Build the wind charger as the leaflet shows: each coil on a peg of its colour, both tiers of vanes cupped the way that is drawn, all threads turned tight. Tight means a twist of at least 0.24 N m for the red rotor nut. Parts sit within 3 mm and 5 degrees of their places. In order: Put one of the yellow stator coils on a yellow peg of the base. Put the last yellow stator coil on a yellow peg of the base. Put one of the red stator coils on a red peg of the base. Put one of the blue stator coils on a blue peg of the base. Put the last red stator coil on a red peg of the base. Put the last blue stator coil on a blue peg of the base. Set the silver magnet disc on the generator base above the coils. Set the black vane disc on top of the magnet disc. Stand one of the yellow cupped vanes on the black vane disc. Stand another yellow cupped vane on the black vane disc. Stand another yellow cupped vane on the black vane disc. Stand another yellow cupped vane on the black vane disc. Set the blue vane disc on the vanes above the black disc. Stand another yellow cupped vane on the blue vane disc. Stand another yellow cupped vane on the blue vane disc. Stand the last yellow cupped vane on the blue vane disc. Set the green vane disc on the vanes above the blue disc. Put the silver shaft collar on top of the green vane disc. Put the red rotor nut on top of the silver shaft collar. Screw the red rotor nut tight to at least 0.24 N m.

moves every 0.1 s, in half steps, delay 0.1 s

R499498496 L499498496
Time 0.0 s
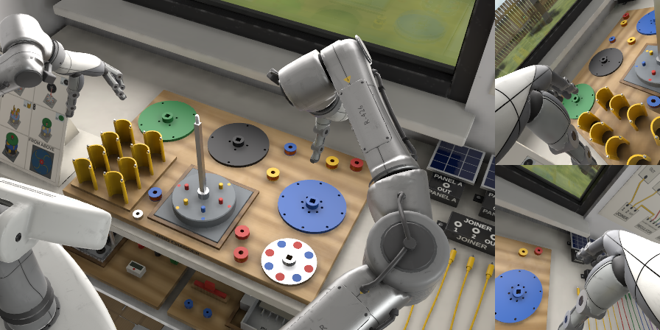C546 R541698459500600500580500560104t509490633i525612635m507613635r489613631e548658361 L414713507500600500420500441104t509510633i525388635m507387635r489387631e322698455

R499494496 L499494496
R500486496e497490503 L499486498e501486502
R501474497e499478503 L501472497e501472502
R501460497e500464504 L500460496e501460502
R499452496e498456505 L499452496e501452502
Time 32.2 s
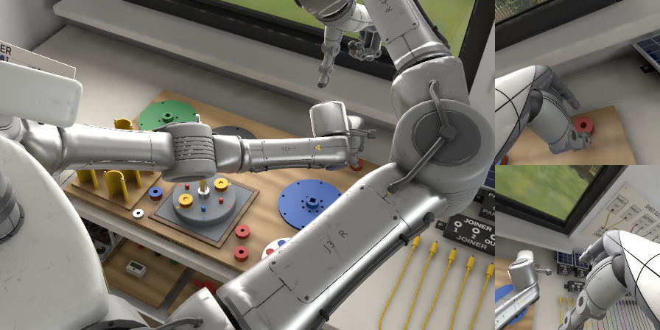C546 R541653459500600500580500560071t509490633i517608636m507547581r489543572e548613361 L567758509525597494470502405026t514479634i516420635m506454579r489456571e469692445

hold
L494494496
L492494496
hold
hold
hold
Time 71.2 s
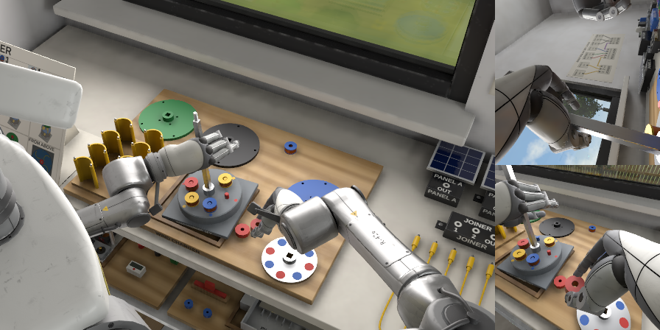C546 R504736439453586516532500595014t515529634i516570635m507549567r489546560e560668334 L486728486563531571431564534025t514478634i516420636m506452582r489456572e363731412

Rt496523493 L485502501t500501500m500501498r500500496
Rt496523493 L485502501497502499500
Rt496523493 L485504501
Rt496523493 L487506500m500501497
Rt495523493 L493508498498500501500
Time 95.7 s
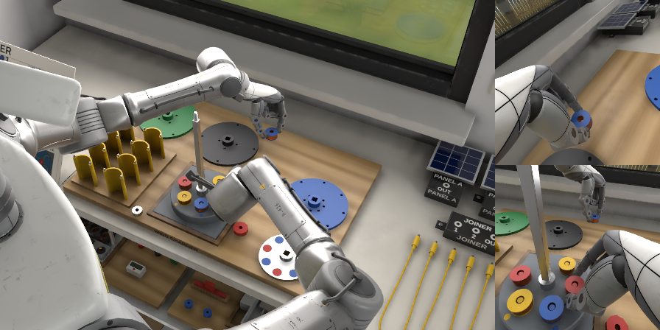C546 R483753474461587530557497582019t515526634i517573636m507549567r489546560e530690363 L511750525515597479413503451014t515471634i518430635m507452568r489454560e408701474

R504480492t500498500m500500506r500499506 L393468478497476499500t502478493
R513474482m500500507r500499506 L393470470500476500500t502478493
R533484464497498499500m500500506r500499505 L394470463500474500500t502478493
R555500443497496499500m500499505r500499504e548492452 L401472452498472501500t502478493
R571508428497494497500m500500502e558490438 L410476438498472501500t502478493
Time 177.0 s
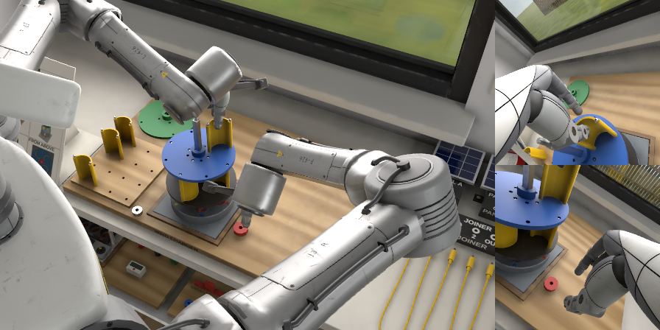C546 R500736447484598506533500594023t514524634i516578636m507546580r489543571e548638366 L482705488500600504523504403011t515469634i517432636m507452575r489455567e408639495

L468478533500504500500m500500502
L446502556500508500500m500500502
L431520571501510502500m500500502
L426528575500512500500
L425534573500514500500
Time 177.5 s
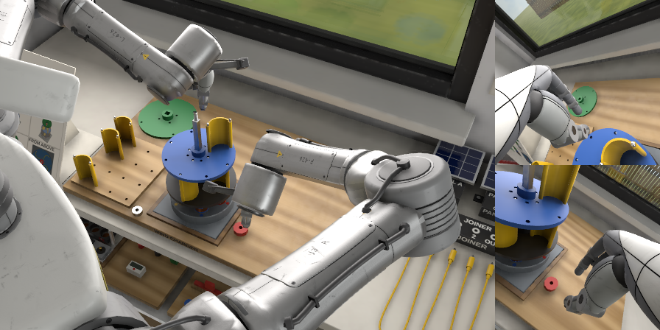C546 R499736447484598506533500594023t514524634i516578636m507546580r489543571e547637366 L472702498499600504518504402010t516468634i516431635m507452578r489457571e394633495

L422538572502516499500m500501501
L420540564502518499500
L416546555502520499500m500501501
L412552546501522497500
L412558538499522498500
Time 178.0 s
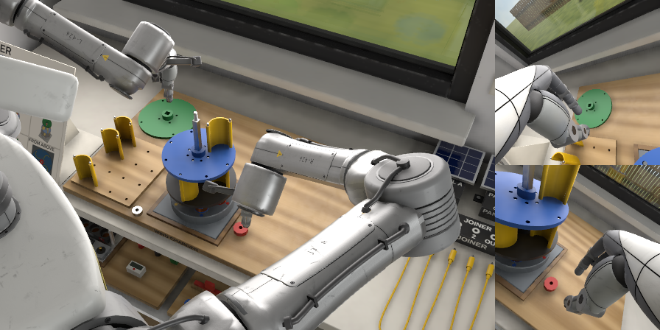C546 R500736447484598506533500594023t514524634i516578636m507546580r489543571e548637366 L452713516499600504504504400009t516467634i516431635m507453579r489457571e370629489

L413562535500520500500
L417566535500518500500
L423570540501518497500
L427570540501516497500
L440562533500514500500
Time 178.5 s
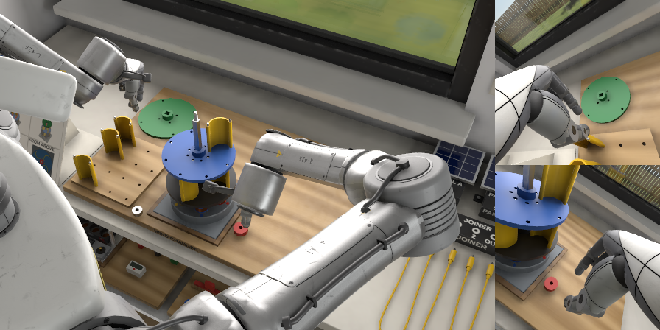C546 R500736447484598506533500594023t514524634i516578636m507546580r489543571e548637366 L431729527500600504486504401009t516467634i516431635m507453580r489457571e357627483

L455548523500514500500
L476526511
L492508501
hold
hold
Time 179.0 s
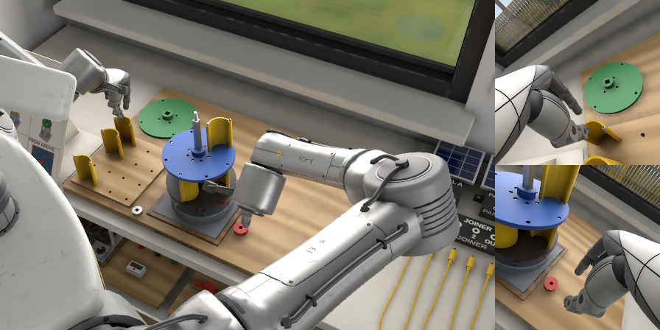C546 R500736447484598506533500594023t514524634i516578636m507546580r489543571e548637366 L421740533501600504477504403009t516467634i516431635m507453580r489457571e355629482

hold
L499498498
hold
L500496500
hold
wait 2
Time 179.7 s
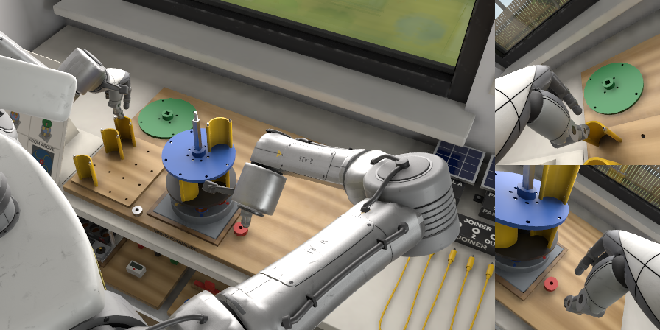C546 R500736447484598506533500594023t514524634i516578636m507546580r489543571e548637366 L421740533501600504477504403009t516467634i516431635m507453580r489457571e355629482

L500512496500504500500t500497500i500504500
L500526496500506500500t501495500i501505500
L499538498i501505500
L500536500t501496500i501505500
L499524498t500496500i500505500
Li500505500
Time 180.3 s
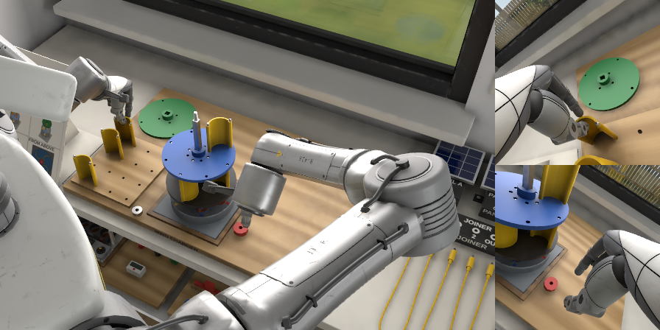C546 R500736447484598506533500594023t514524634i516578636m507546580r489543571e548637366 L422747533501600503475503403001t516463634i517437636m507453580r489457571e356634484

Lt501496500i501505500
Lt501496500i501505500
Lt501496500
Lt500498499i500504498
Lt500493498i501508497m500500498r500500499
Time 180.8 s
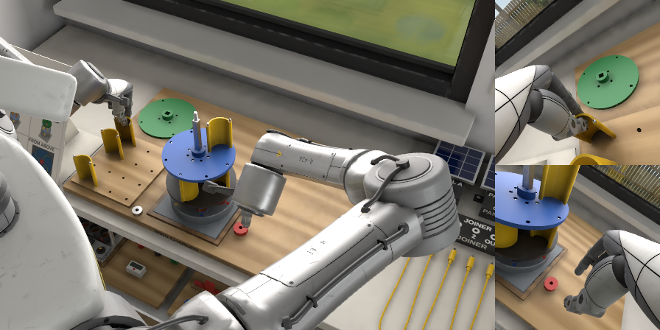C546 R500736447484598506533500594023t514524634i516578636m507546580r489543571e548637366 L422748533501600504475504403000t517459635i518442636m507453580r489457571e356635484

Lt501488496i502512495m500500496r500500497
Lt501487495i502512495
Lt501487495i502513495m500500497r500500497
Lt501488495m500500497r500500497
Lt501488496m500500497r500500497
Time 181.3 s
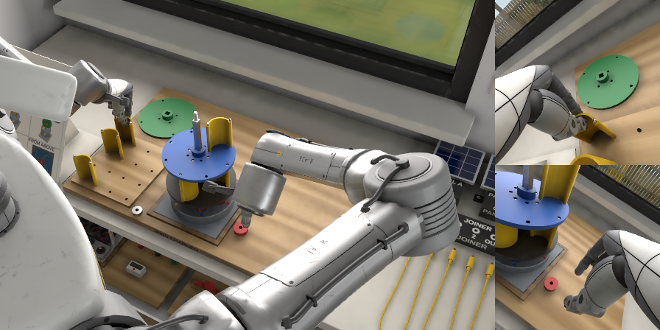C546 R500736447484598506533500594023t514524634i516578636m507546580r489543571e548637366 L422748533501600503475504403000t517458634i518444635m507453576r489457568e356635484

L499496496t501488496m500500497r500500497
Lt501488496m500500497r500499497
Lt501487496m500500497r500499497
Lt501487496m500500497r500499497
Lt501487496m500499497r500499498
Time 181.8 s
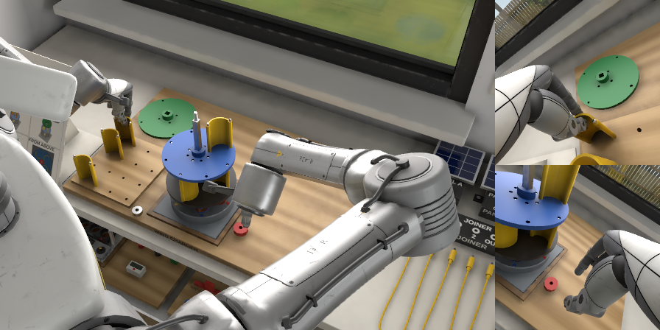C546 R500736447484598506533500594023t514524634i516578636m507546580r489543571e548637366 L421748533501600504475504403000t517458634i518444635m507453571r489456563e356635484

Lt501488495
L500492496t501488495r500498499
L500482496t501488495m500499499
L500462496500506500500t501488496
L500440494500516500500t501487496
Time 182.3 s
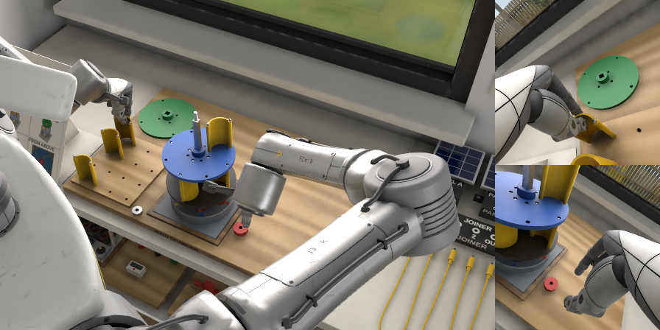C546 R500736447484598506533500594023t514524634i516578636m507546580r489543571e548637366 L422746533501600503475504403000t517458634i518444635m507452568r489454560e356634483

L496416491502526499500t501487496
L496400482502534499500t501487496
L496394472500538500500t501487496
L496398461498540501500t501487495
L497406452497542499500t500487495
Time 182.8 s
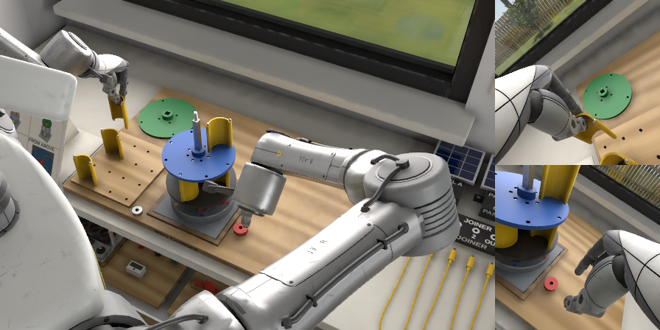C546 R499736447484598506533500594023t514524634i516578636m507546580r489543571e548637366 L421726530502600504453504412000t517458634i518444635m507451568r489453560e349618476

L499416445499542498500t500487495
L502428442499542498500t500488496
L505438440498542501500t500488496
L507446444498542501500t500488496
L509450445497540499500t500487495
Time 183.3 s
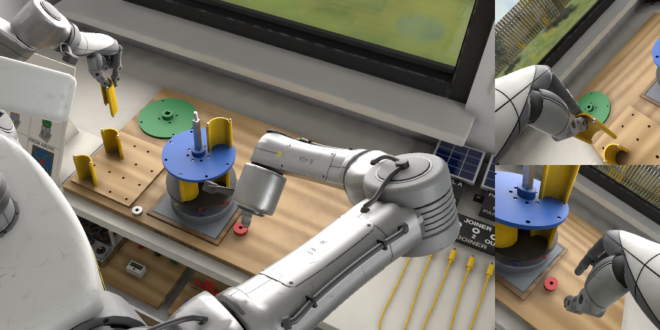C546 R500736447484598506533500594023t514524634i516578636m507546580r489543571e548637366 L422706517503600503425504434000t517458634i518444635m507451568r489453560e343601465

L513454448499540498500t500487495
L516458451499542498500t500487496
L517462453498542501500t500488496
L517464455498542501500t500488496
L520468456498542501500t500487495
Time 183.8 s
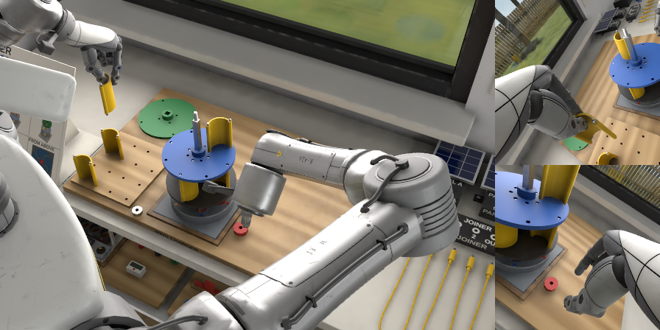C546 R499736447484598506533500594023t514524634i516578636m507546580r489543571e548637366 L425695505504600502406504465000t517458634i518444635m507451568r489453560e341594458

L522468457497542499500t500487495
L521470460497540499500t500487495
L524472461499540498500t500488496
L528476460500540500500t500488496
L529478459498542501500t500488496
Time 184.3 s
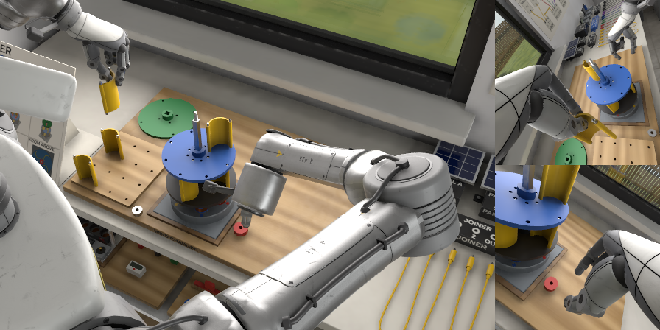C546 R500736447484598506533500594023t514524634i516578636m507546580r489543571e547637366 L431687495504600500400504500000t517458634i518444635m507451568r489453560e342592458

L532482460498542501500t500487496
L535484461499540498500t500487496
L537490463499540498500t500487495
L541494461500540500500t500487495
L547502461498540501500t500487495
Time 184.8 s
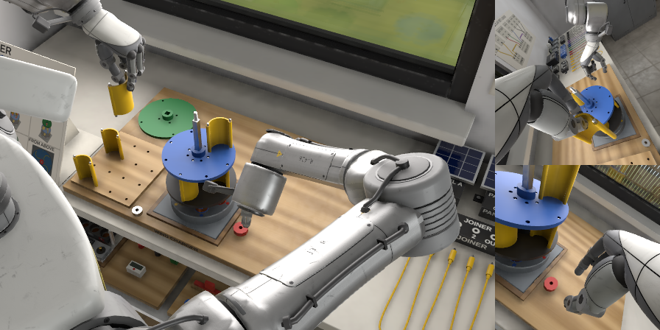C546 R500736447484598506533500594023t514524634i516578636m507546580r489543571e547637366 L440683485504600499407505536000t517458634i518444635m507451568r489453560e346597464

L554510463498540501500t500488496
L561524462498540501500t500488496
L566538465500540500500t500487496
L563554468499542498500t500487495
L556568473499542498500t500487495
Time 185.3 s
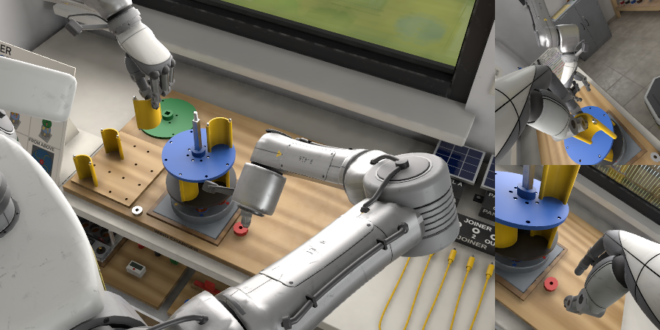C546 R500736447484598506533500594023t514524634i516578636m507546580r489543571e547637366 L454689476503600497426504567000t517458634i518444635m507451568r489453560e355621481

L541574478500536500500t500487495
L523568487500528500500t500487496
L508546493502516499500t500487496
L500522494502508499500t500487496
Lt500487495
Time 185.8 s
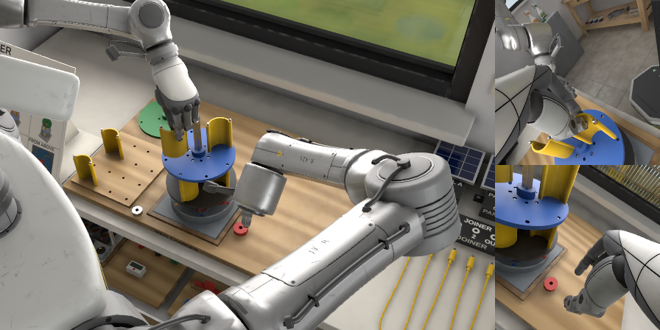C546 R500736447483598506533500594023t514524634i516578636m507546580r489543571e548637366 L463706473502600495447505585000t517458634i518444635m507451568r489453560e369642489

Lt500487495
Lt500487495
Lt500487495
L502500499499502503500t500487495
Lt500487495
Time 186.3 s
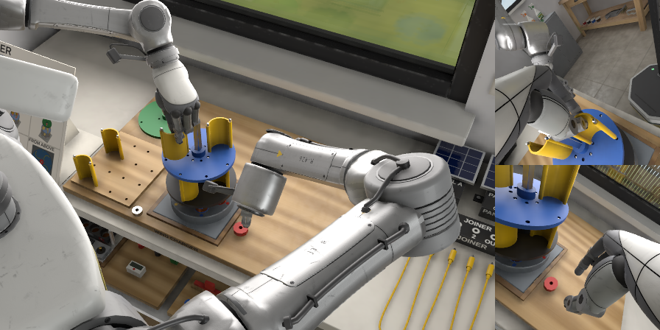C546 R500736447484598506533500594023t514524634i516578636m507546580r489543571e547637366 L463706472502600496448505585000t517458634i518444635m507451568r489453560e369643489

L499502498t500487496
L499504496t500487496
L499506496t500487496
L499506496t500487495
L499508496t500487495
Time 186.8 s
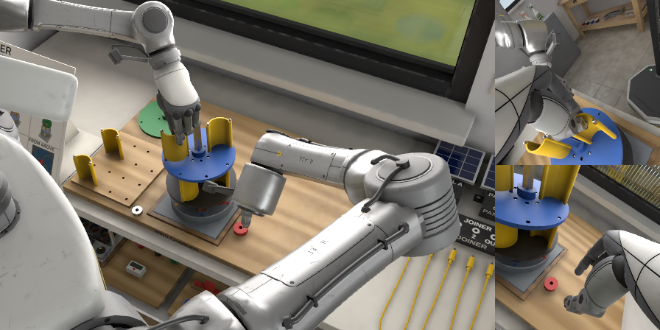C546 R500736447484598506533500594023t514524634i516578636m507546580r489543571e547637366 L463708473501600495449505586000t517458634i518444635m507451568r489453560e370644490

L500506496t500487495
Lt500487495
Lt500487495
Lt500487495
Lt500487496
R515498488 Lt500494498i501506498
R541500472 Lt500499500i500501500
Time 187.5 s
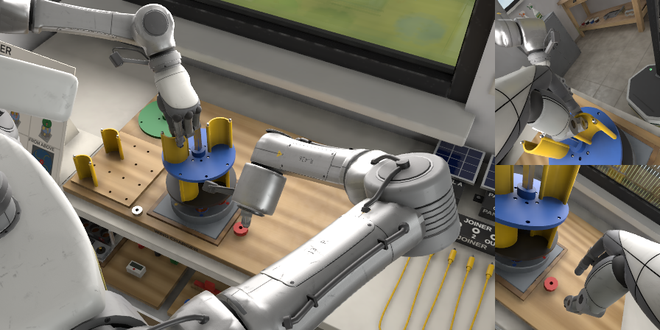C546 R500736447484598506533500594023t514524634i516578636m507546580r489543571e547637366 L463709473501600495449505586000t517458634i518444635m507451568r489453560e370644490

R560500460 L499496498t500501500i500499500
R564498461
R547498472 Lt500501499i500499499
R522498485 L499498496
Lt499505500i499494500m500500501
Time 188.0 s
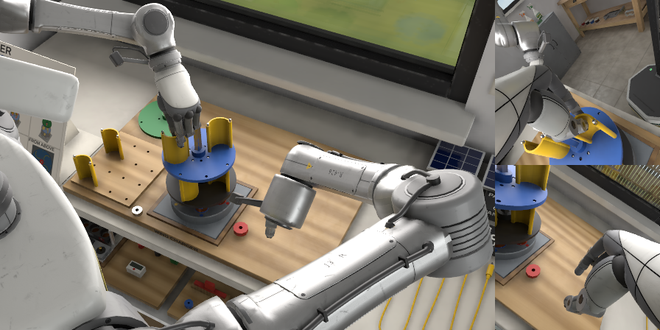C546 R512736440483598506533499594023t514524634i516578636m507546580r489543571e554635357 L464709473501600495449505586000t517460634i518442636m507451568r489453560e370644490

Lt499509500i499490500m500500502r500502505
L499486498m500502507r500503507
L500464496t499504500i499494500m500503507r500502508
L499450496500498500500m499501507r500501506
L496446500500492500500
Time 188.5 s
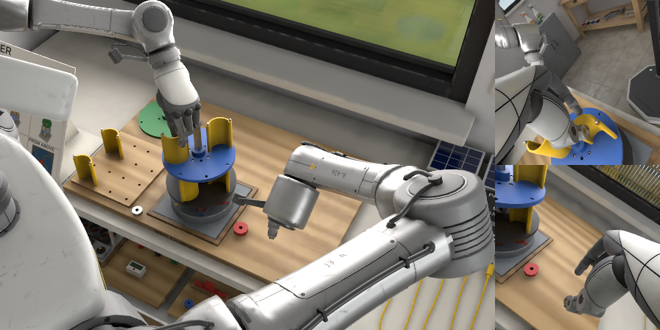C546 R513736440484598506533500594023t514524634i516578636m507546580r489543571e554634356 L463706473501600495449505586009t516468634i517432635m507453574r490456567e370643490

L489452511499480503500m500499504r500500502
L481458524497470503500r500500501
L472468534495464504500
L469476544495460504500m500500502
L467486549496460506500
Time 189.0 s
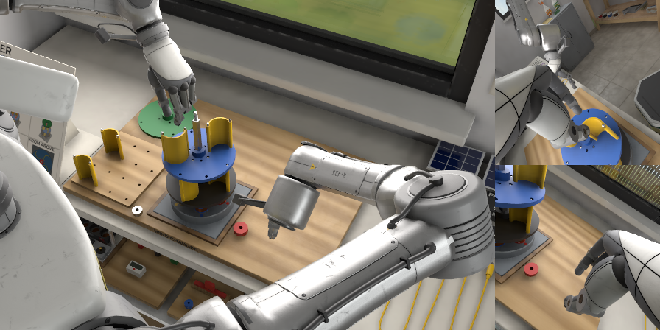C546 R513736440484598506533500594023t514524634i516578636m507546580r489543571e554635356 L460695477500600493433505574010t516468634i516431635m507453579r489456571e363633487

L467496555498460505500
L468510561497460503500
L466526568495460504500
L464542574495460504500
L462554574494460502500
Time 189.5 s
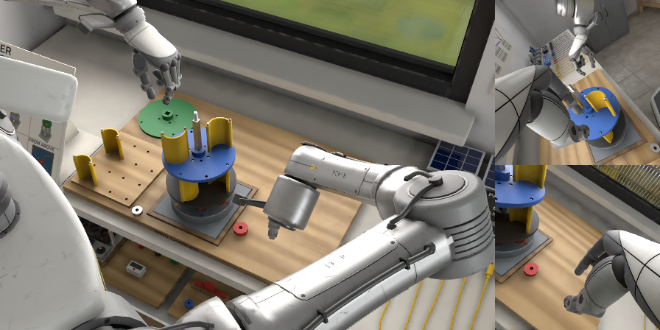C546 R513736440484598506533500594023t514524634i516578636m507546580r489543571e554635356 L452696493499599489411505546010t516468634i516431635m507453580r489456571e355625482

L457566567496460501500
L453576556496462501500
L445576540496460501500
L438574521496460501500
L429568499496460501500
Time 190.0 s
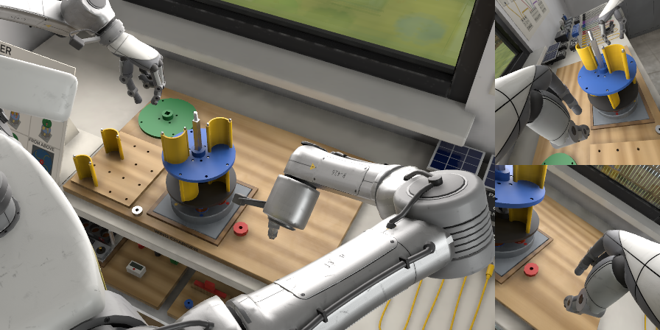C546 R513736440484598506533500594023t514524634i516578636m507546580r489543571e554635356 L440713509503599483401505512010t516468634i516431635m507453580r489456571e351627480

L423562482496460500500
L424552473496464500500
L432542468497468499500
L441536467497472499500
L444532465497474499500
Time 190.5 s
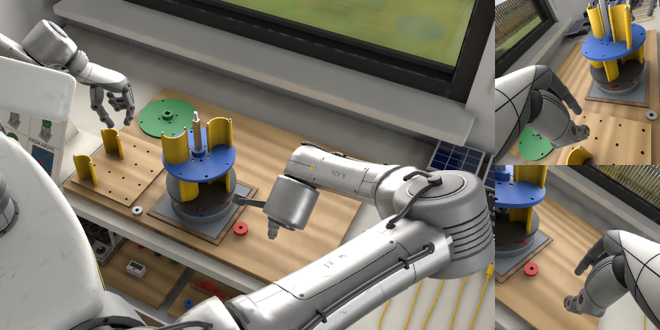C546 R513736440484598506533500594023t514524634i516578636m507546580r489543571e554635356 L423728507509598480402505479010t516468634i516431635m507453580r489456571e345620474

L448530464497474499500
L449528461498474501500
L456528463496476501500
L465526470498476501500
L477522479497480499500
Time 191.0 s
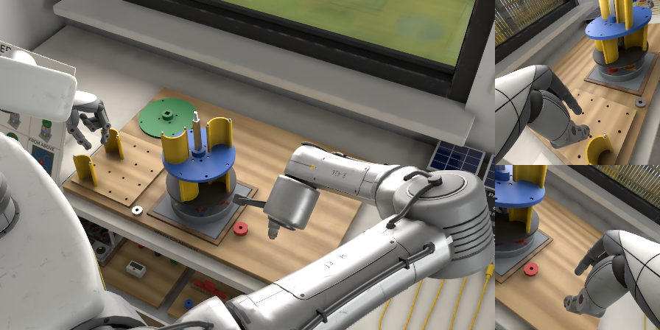C546 R513736440484598506533500594023t514524634i516578636m507546580r489543571e554635356 L410737499514597479410504457010t516468634i516431635m507453580r489456571e348612473

hold
hold
hold
hold
hold
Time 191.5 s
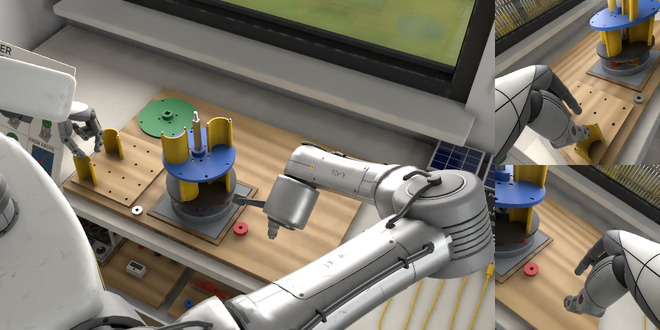C546 R513736440484598506533500594023t514524634i516578636m507546580r489543571e554635356 L407740497517596479414504449010t516468634i516431635m507453580r489456571e347613473

L500512496500498500500i500501500
L500528494501496502500t501496500i501504500
L498538494
L499536496i501504500e484548502
L499522498t500497500i500504500
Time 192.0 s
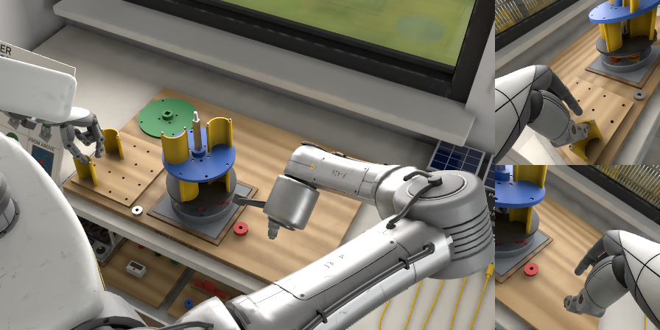C546 R513736440484598506533500594023t514524634i516578636m507546580r489543571e554635356 L407745496516597480415503448006t516465634i517434635m507453580r489456571e344619473

Lt501497500i500504500
L499498496t501497500i500504500
Lt500497500i500505500
Lt500497500
L499498498t501497500i501505500
